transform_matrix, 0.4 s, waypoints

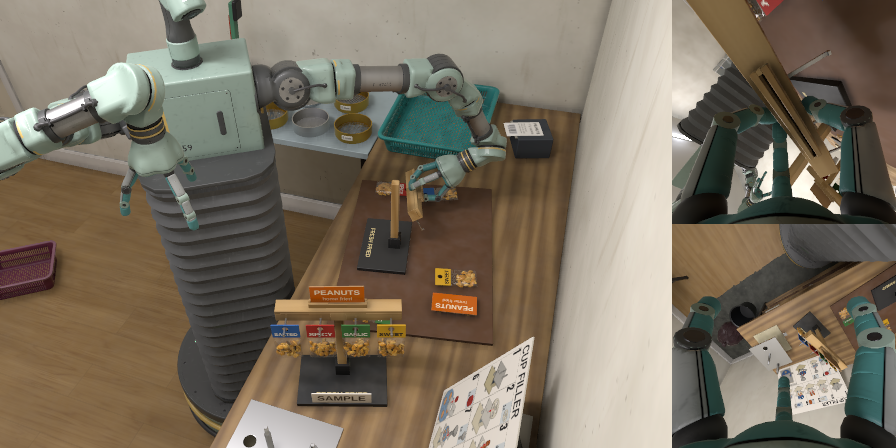R 379 -55 1243, 0 0 -100, 0 100 0, 142, tips 0 -82 147, 71 41 147, -71 41 147. L 26 537 866, -12 -85 -51, 33 45 -83, 24, tips 0 31 147, 9 -11 142, -9 -12 142. Base. Camera 1283 119 1950, -73 11 -68, 20 98 -5
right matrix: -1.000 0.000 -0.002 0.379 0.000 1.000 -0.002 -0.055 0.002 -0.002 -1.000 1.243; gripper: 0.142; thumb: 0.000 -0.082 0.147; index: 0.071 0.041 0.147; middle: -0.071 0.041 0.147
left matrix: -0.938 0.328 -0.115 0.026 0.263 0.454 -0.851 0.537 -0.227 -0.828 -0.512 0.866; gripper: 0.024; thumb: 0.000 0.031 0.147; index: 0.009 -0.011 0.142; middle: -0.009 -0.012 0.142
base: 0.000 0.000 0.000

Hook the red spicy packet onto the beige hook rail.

right matrix: -1.000 0.000 -0.002 0.379 0.000 1.000 -0.001 -0.055 0.002 -0.001 -1.000 1.243
left matrix: -0.938 0.332 -0.097 0.022 0.267 0.518 -0.813 0.521 -0.219 -0.789 -0.575 0.888; gripper: 0.010; thumb: 0.000 0.013 0.140; index: 0.005 -0.003 0.138; middle: -0.004 -0.002 0.138
